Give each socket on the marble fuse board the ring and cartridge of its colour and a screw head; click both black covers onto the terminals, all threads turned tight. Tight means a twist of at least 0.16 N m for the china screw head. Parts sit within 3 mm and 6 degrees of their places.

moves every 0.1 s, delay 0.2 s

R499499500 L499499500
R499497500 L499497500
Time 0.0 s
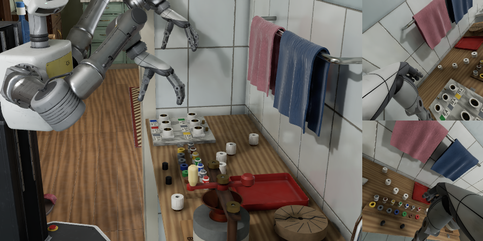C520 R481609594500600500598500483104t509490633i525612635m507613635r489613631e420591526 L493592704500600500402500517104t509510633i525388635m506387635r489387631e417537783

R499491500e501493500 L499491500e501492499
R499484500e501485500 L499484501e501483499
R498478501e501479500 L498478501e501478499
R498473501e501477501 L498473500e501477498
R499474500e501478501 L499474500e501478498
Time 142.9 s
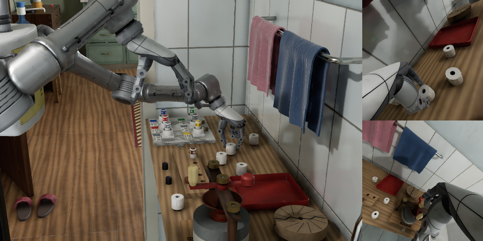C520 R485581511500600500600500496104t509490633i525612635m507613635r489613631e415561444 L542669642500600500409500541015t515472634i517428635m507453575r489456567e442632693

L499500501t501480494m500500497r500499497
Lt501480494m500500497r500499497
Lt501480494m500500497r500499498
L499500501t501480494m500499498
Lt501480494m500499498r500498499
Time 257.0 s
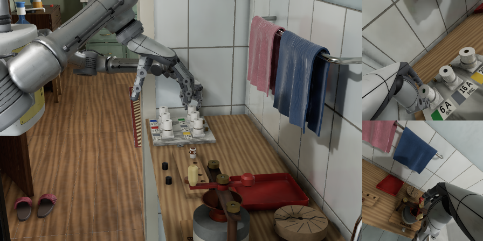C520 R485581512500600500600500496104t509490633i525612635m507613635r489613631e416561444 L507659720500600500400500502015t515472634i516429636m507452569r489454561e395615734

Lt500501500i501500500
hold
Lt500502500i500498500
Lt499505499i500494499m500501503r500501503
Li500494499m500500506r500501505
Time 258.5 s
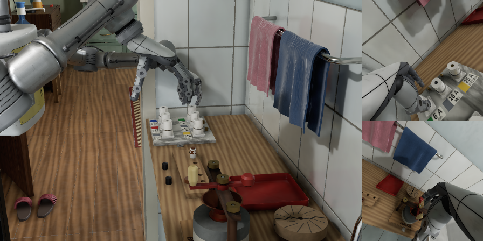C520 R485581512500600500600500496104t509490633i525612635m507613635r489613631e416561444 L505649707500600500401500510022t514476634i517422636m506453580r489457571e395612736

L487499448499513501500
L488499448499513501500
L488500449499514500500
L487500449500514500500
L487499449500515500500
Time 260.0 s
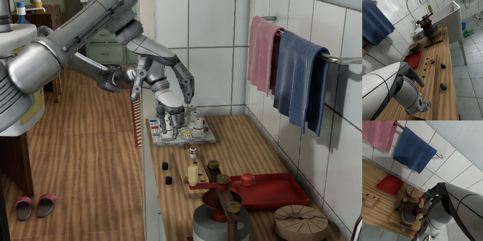C520 R485581511500600500600500496104t509490633i525612635m507613635r489613631e416561444 L485651623500600500435500576022t514476634i517422636m506453580r489457571e424627715

L495529484499507500500
L497525494499505500500
L498519499
L499512500500501500500
L499507500
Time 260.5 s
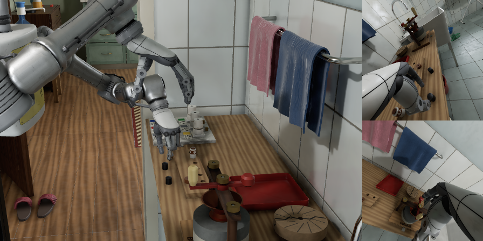C520 R485581511500600500600500496104t509490633i525612635m507613635r489613631e416561444 L483664612500600500446500584022t514476634i517422636m506453580r489457571e426635706

hold
hold
hold
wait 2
L500499502
hold
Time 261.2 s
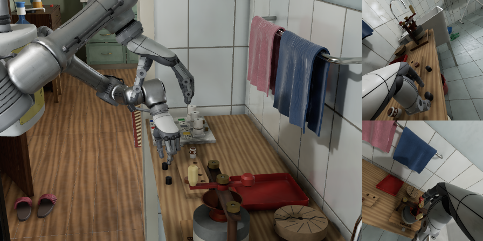C520 R485581511500600500600500496104t509490633i525612635m507613635r489613631e416561444 L483667612500600500446499584022t514476634i517422636m506453580r489457571e425637706

hold
L499500500t500501500
L499504500t500497501i499504500
L499509501i500505500
L499510501t501495500i500506500
L499509501t501494500i500506500
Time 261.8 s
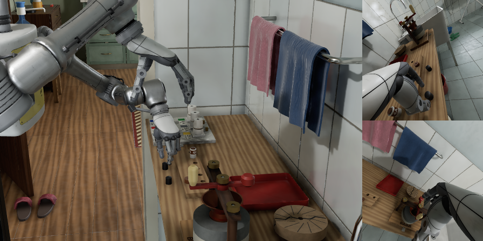C520 R485581511500600500600500496104t509490633i525612635m507613635r489613631e416561444 L483668612500600500446499584021t514476634i517423636m506453580r489457571e425637706

L499506500t501494500i500506500
L499503500i500506500
Lt501495500i500506500
Lt501495500i501506500
Lt501496499i501505499
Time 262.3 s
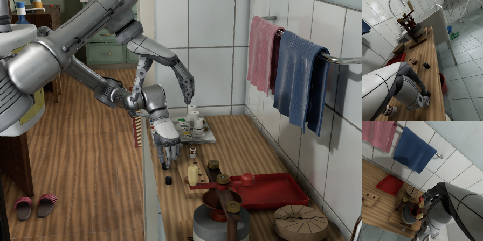C520 R485581511500600500600500496104t509490633i525612635m507613635r489613631e416561444 L483672612499600500446499584009t516468635i517432636m506453580r489457571e423639705

Lt501487496i502513495m500500498r500500498
Lt502479492i503521491m500500496r500500497
Lt502477491i503522490r500500497
L499498501t502477491i504521491m500500497r500500497
L499490501t502478492m500500497r500500497
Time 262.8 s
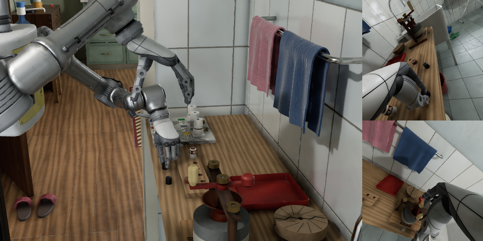C520 R485581511500600500600500496104t509490633i525612635m507613635r489613631e416561444 L483672612500600500446499584005t516466634i517436635m506453578r489457570e423639706

L499479501500498499500t502478492m500500497r500500497e505496499
L501466503500494500500t502478492m500500497r500499497
L503457508500490500500t502478492m500500497r500499497
L508458519500487500500t502479492m500500497r500499497
L513465529500485500500t502479492m500500497r500499497
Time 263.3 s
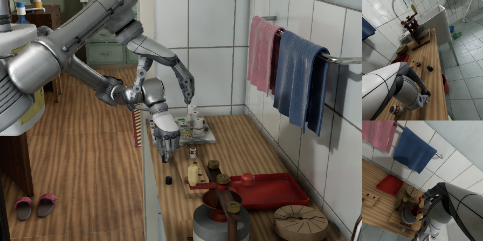C520 R485581511500600500600500496104t509490633i525612635m507613635r489613631e416561444 L483664613500600500443500582004t516465634i518436635m507453573r489456565e425637706

L518477538500484500500t502479492m500500497
L521489545500483500500t502479493m500499498r500499499
L522496547500481500500t502479493m500499498r500498499
L522499546500481500500t502479493
L521500545501481500500t502478493
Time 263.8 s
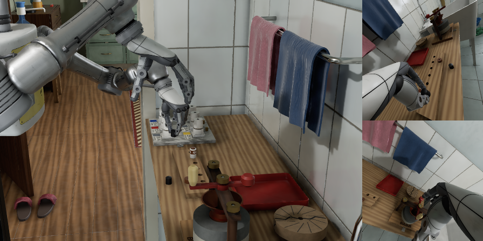C520 R485581511500600500600500496104t509490633i525612635m507613635r489613631e415561444 L491648630500600500422500562005t516465634i518436635m507452568r489455561e424628714

L521500544501481499500t502478493
L521500544501481499500t503478492
L521500545501481500500t503478492
L522500547501481500500t503478492
L523500547501482499500t503478492
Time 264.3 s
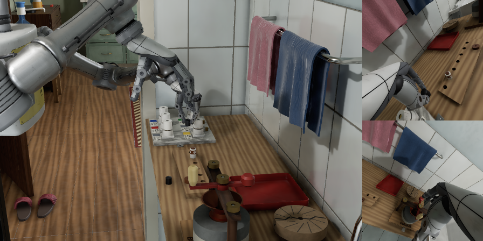C520 R485581511500600500600500496104t509490633i525612635m507613635r489613631e415561444 L504648654500600499405500530005t516465634i518436635m507452567r489453560e418625720

L523500548501482499500t503478492
L523502548501483500500t503478492
L521505543501486499500
L517509535501490499500
L510515522501493499500
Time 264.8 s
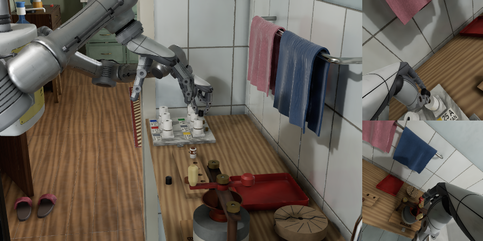C520 R485581511500600500600500496104t509490633i525612635m507613635r489613631e415561444 L518649683499600499400499494005t516465634i518435635m507452567r489453560e417623722

L504520510501496499500
L501524503
L500523500
L499518499500500500500
L499512500
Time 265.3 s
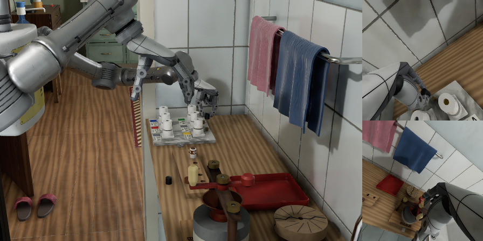C520 R485581512500600500600500496104t509490633i525612635m507613635r489613631e415561444 L522657691500600500401500485005t516465634i518435635m507452567r489453560e416626720

hold
hold
L499499500
hold
hold
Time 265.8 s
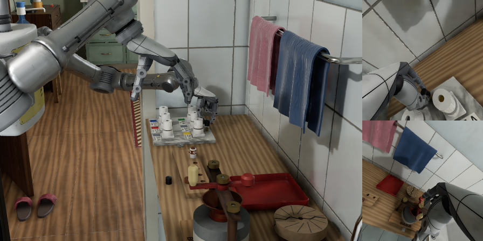C520 R485581511500600500600500496104t509490633i525612635m507613635r489613631e415561444 L522663691500600500401500485005t516465634i518435635m507452567r489453560e415629719

L498499500
L497500500
L497501500
L498503499
L499504499
L499504500
L499504500
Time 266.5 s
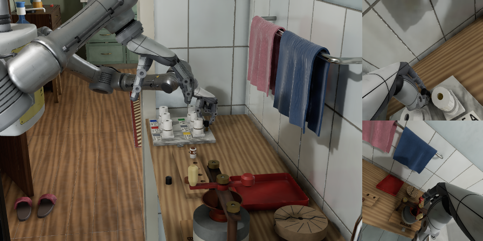C520 R485581512500600500600500496104t509490633i525612635m507613635r489613631e415561444 L521664691500600500401500485005t516465634i518435635m507452567r489453560e414629719

L499505500
L499507501
L499506501
L498504500
L498503499
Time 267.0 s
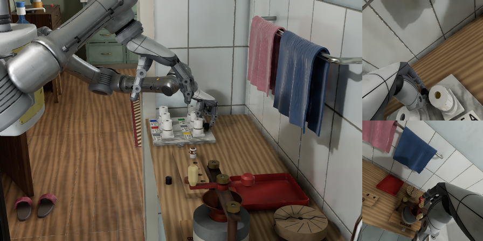C520 R485581511500600500600500496104t509490633i525612635m507613635r489613631e415561444 L522667691500600500401500485005t516465634i518435635m507452567r489453560e414631718

L499502499
hold
hold
L499500500
Lt506475490i504527488m500500501
Lt507462481i507539478r500501501
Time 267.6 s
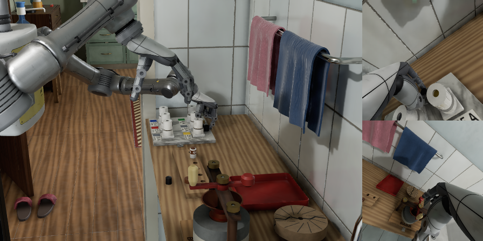C520 R485581511500600500600500496104t509490633i525612635m507613635r489613631e415561444 L522669691500600500401500485005t516464634i518435635m507452567r489453560e414631718

L499501500t508458478i509542475
L499503500t508458478
L499504500t508458478i510543475r500500499
L499506500t508459478
L499508500
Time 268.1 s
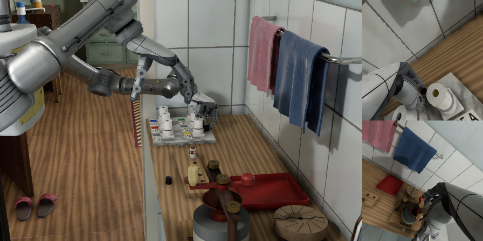C520 R485581511500600500600500496104t509490633i525612635m507613635r489613631e415561444 L522669691500600500401500485004t516463633i517435635m507452568r489454561e414632718

L499509500
L499510500t507460478i510544474
L499511501t507460479
Lt505459478
Lt505459478
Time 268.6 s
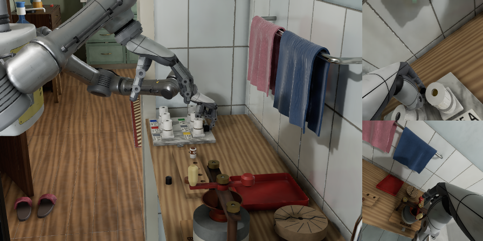C520 R485581511500600500600500496104t509490633i525612635m507613635r489613631e416561444 L521670691501600500401501485003t516463633i517435635m507452568r489454560e413632718

Lt505459478
L499509500t504467485i507534483
L499504500t501488496i502512496
L499500500t500501500i500499500
L499499500
Li500499500
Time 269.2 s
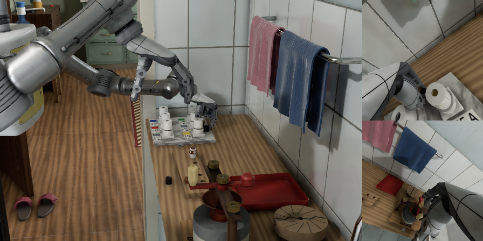C520 R485581511500600500600500496104t509490633i525612635m507613635r489613631e416561444 L522670691500600500401500485005t516464633i517434635m507452568r489454560e414632718

Lt500499500
Lt500501500i500498500
Lt499507500i500493500m500501503r500501503
Lt499509500i500492500m500502505r500501506
L499499500t499506500i499496500m500503506r500501506
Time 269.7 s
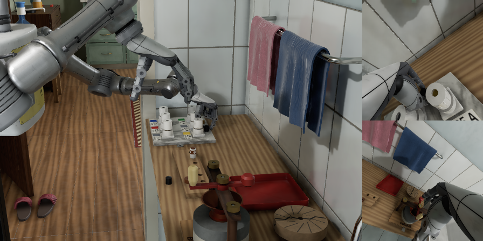C520 R485581511500600500600500496104t509490633i525612635m507613635r489613631e415561444 L521670691500600500401500485009t516467634i517431635m507452568r489454560e414632718

L499494500m500500507r500501506
L499483500t500502500i500498500m500499506r500501505
L499473500r500501504
L499467500i500499500
L498467498m500500502
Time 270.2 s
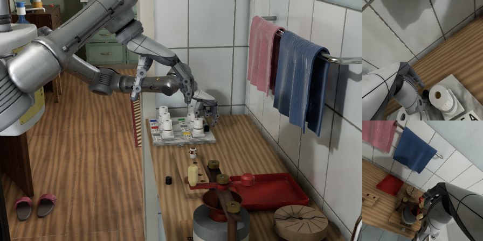C520 R485581512500600500600500496104t509490633i525612635m507613635r489613631e415561444 L521665691500600500401500485020t514475634i516424635m507453578r489456570e414631718

L497473493500502500500
L494480485500505500500
L489487471500508500500
L486492459500510500500
L484496452500513500500
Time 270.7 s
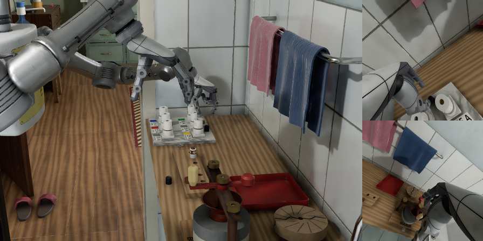C520 R485581512500600500600500496104t509490633i525612635m507613635r489613631e415561444 L520651686500600500401500490021t514475634i516423635m507453580r489456571e417625721

L483498450500515501500
L482499450500516501500
L482500450499516500500
L482500450499517500500
L482500450499518501500
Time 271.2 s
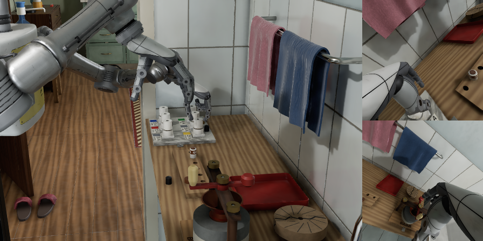C520 R485581511500600500600500496104t509490633i525612635m507613635r489613631e416561444 L510650657500600501402500519021t514475634i516423635m507453580r489456571e421628716

L483499451499519501500
L483499451499519500500
L483500451499518500500
L483499451499518500500
L483499451500518500500
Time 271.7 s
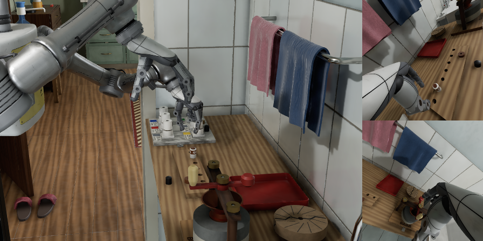C520 R485581511500600500600500496104t509490633i525612635m507613635r489613631e416561444 L502650632500600500413500548021t514475634i516423635m507453580r489456571e427630710

L483500451500518500500
L482500450499517501500
L482501451499516501500
L483506453499515500500
L485514458499514500500
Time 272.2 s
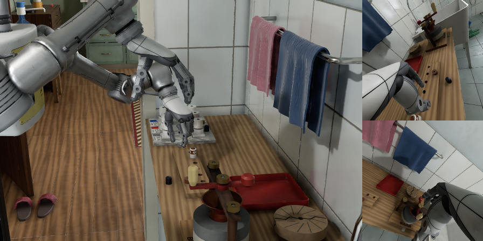C520 R485581511500600500600500496104t509490633i525612635m507613635r489613631e416561444 L493650605500600501433499574021t514475634i516423635m507453580r489456571e438632698

L488524468499512500500
L492529480499509500500
L496527491499506500500
L498521498499504500500
L499514501
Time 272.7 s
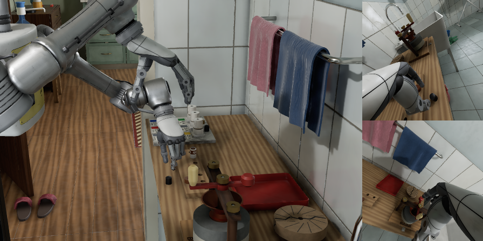C520 R485581511500600500600500496104t509490633i525612635m507613635r489613631e415561444 L487661586500600500452500588021t514475634i516423635m507453580r489456571e442637685

L499508501
hold
L499500501
hold
hold
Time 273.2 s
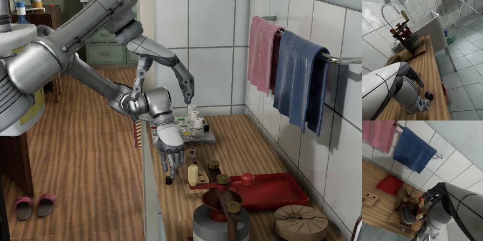C520 R485581511500600500600500496104t509490633i525612635m507613635r489613631e415561444 L487667586500600500454500589021t514475634i516423635m507453580r489456571e439640685

L499504502t500499501i500503500
L499509502t501497501i500505500
L500510501t501496500i500505500
L500508501t501495500i500505500
L499506501t501495500i500505500
L499503501i500505500
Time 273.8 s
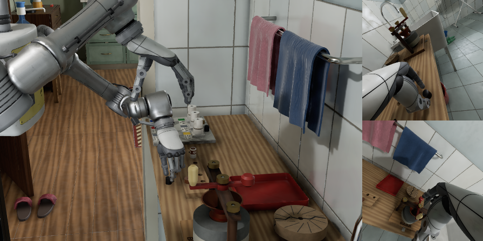C520 R485581511500600500600500496104t509490633i525612635m507613635r489613631e415561444 L487671586500600500454500589015t515472634i516427636m507453580r489456571e438641685

L499501501t500496500i500506500
Lt501496500i501506500
Lt501495500i501506500
Lt500492498i501508497m500500499
Lt501484495i502516494m500500497r500500497
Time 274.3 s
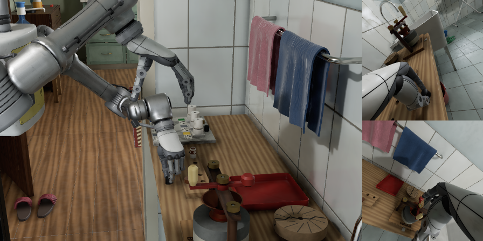C520 R485581511500600500600500496104t509490633i525612635m507613635r489613631e415561444 L487672586500600500454500589007t516467635i517434636m507453580r489456571e437642685

Lt502477491i504522490m500500496
L499498500t502477491i504521491r500500497
L499490500t502477492i504522491m500500497r500500497
L499479501500499500500t502477492m500500497r500500497
L500466506500496500500t502477492m500500497r500499497
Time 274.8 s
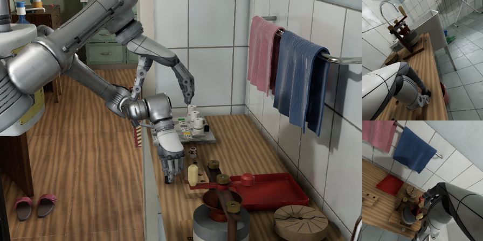C520 R485581511500600500600500496104t509490633i525612635m507613635r489613631e415561444 L487672586500600500454500589004t516465634i518436635m507453577r489456567e437642685

L502456511500493500500t503477492m500500497r500499497
L505457521500491500500t502477492m500500497r500499497
L507465531500490500500t503477492m500500497r500499497
L510478542500488500500t503477492m500500497
L512489550500487500500
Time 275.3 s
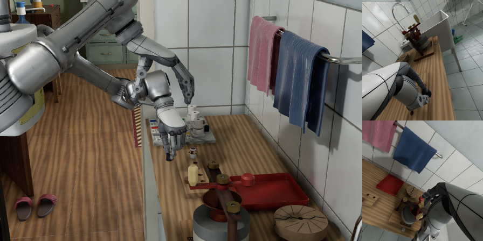C520 R485581511500600500600500496104t509490633i525612635m507613635r489613631e415561444 L488652593500600500444501583004t516465634i520436635m507453571r489455562e442635688

L513496554501486500500t503477492m500499498r500499499
L513499554501486500500
L513500553500485500500
L513500553500484500500
L513499554501484500500
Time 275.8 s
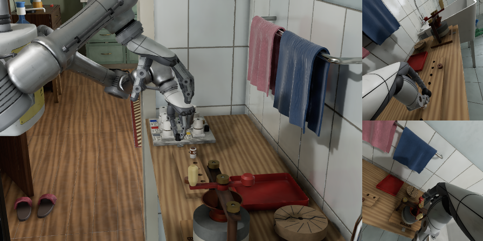C520 R485581511500600500600500496104t509490633i525612635m507613635r489613631e415561444 L496648620500600500425500566005t516465634i520436635m507452568r489454560e433630705

L513499553501484500500
L513500553501484500500
L513500553501484500500
L513499553500484500500
L513499553500484499500
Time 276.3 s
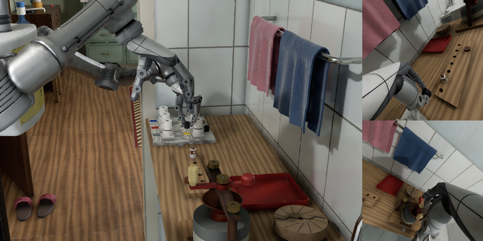C520 R485581511500600500600500496104t509490633i525612635m507613635r489613631e415561444 L503648650500600500408500540005t516465634i520436635m507452568r489454560e421625718

L513500553501485499500
L513499552501486500500
L513499553501486500500
L513500553501486500500t506477492m500499500
L513500553501487499500t506477492
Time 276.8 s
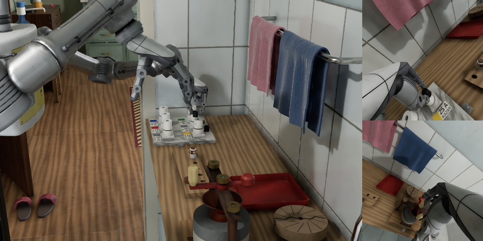C520 R485581511500600500600500496104t509490633i525612635m507613635r489613631e415561444 L512648682500600499400500509005t516465634i520436635m507452568r489454560e411620726

L513500551501488499500t506477492
L511504546501490500500t506477492
L509508538501492500500t506477492
L506515524501495499500t507477492
L502520510501497499500t507477492
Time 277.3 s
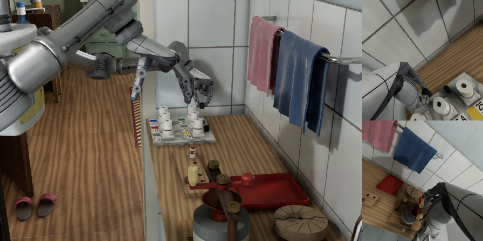C520 R485581512500600500600500496104t509490633i525612635m507613635r489613631e415561444 L518650707499600499401499490005t516465634i520436635m507451568r489454560e409617729

L500523503t507477492
L499523500t507477492
L499518498t507477492
L499511499t507477492
L499505500t508477492
